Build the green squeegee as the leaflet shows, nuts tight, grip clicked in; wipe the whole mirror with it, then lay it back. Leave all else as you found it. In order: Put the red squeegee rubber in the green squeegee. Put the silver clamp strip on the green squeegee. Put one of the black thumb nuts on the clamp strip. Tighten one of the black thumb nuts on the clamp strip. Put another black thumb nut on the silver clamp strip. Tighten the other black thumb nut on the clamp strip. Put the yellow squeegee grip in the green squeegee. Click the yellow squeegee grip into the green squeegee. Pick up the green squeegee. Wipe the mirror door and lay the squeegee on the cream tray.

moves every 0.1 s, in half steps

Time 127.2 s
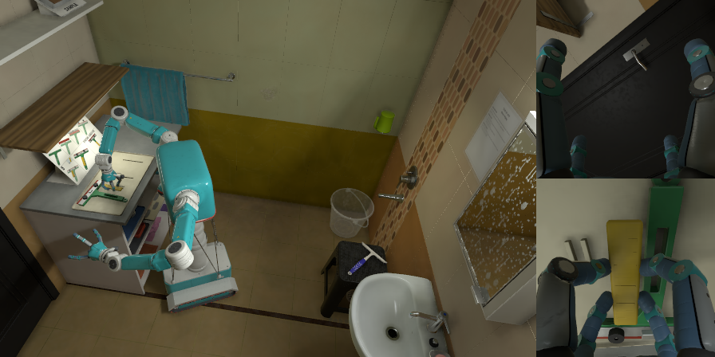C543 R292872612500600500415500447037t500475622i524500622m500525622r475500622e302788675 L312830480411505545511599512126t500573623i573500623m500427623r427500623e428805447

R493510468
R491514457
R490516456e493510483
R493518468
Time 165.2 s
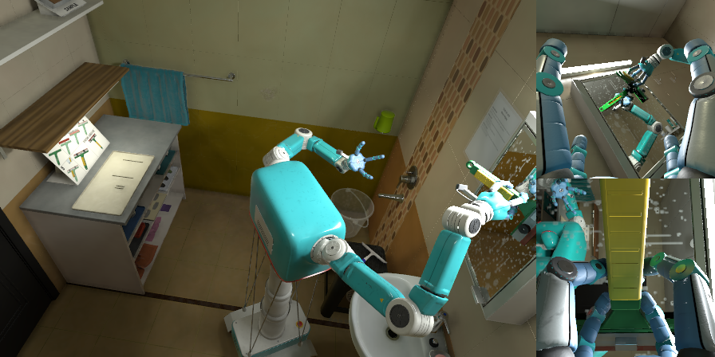C543 R679661418588498548533430437038t500474621i525500622m500526622r474500621e605715357 L616721520516430431405508469126t500573623i573500623m500427623r427500623e560767618

R512504560i463495476m497461471r541496466
R513504558i463495476m497461471r541496466
R514504559i463495476m497461471r541496466
R513504561i463495476m497461472r541496466e502494504
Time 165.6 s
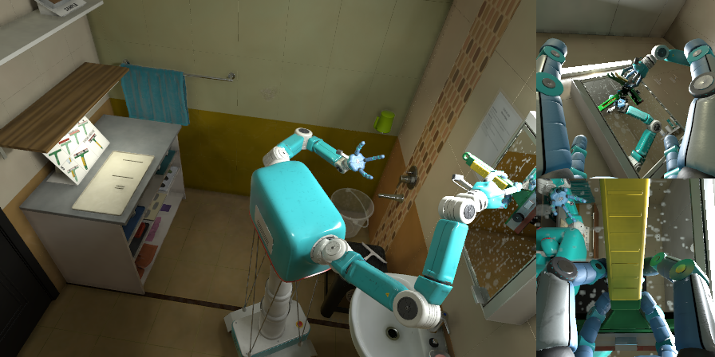C543 R681661429588498548533430437038t500474621i525500622m500526622r474500621e610712361 L615721520516430431405508469126t500573623i573500623m500427623r427500623e560767618

R513504561i463495476m497461472r541496466
R512502560i463495476m497461472r541496466
R513504554i463495476m497461472r541496466
R510504544i463495476m497461472r541496466
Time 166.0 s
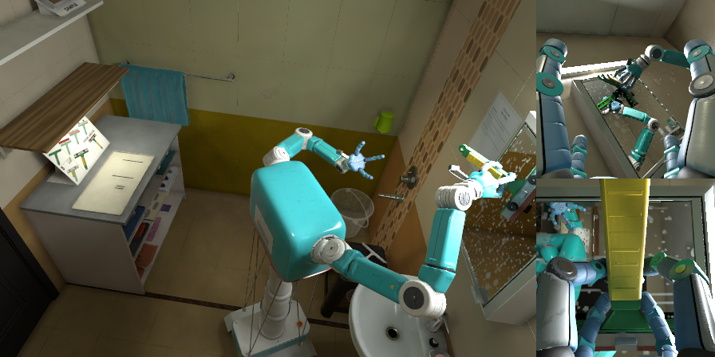C543 R682661439588499548533430437038t500474621i525500622m500526622r474500621e613708366 L616721520516430431405508469126t500573623i573500623m500427623r427500623e560767618

R510504531i463495476m497461472r541496466
Ri463494476m497461472r541496466
Ri463494476m497461472r541496466
Ri463494476m497461472r541496466
